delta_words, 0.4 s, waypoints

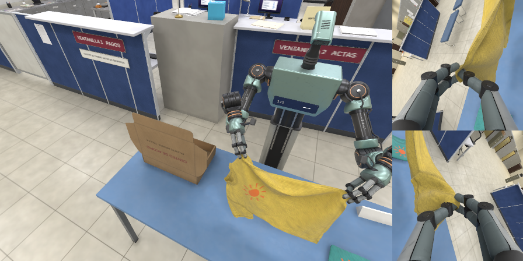R 171 610 529, 12 54 -84, -55 -67 -51, 0, tips 0 -6 146, 12 2 147, -12 1 146. L 507 639 358, -76 52 -39, 8 68 73, 0, tips 0 8 146, 12 -4 148, -12 -1 146. Base. Camera 1122, -1 67 74, 100 2 0

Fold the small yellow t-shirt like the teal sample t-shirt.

R left 4 down 11 away 7 ccw 1 tipleft 2 open 1t500532479i500474483m500476486 L right 4 up 17 away 1 tipnear 1 cw 1 tipright 2t500468479i500529483m500522486 B500500500
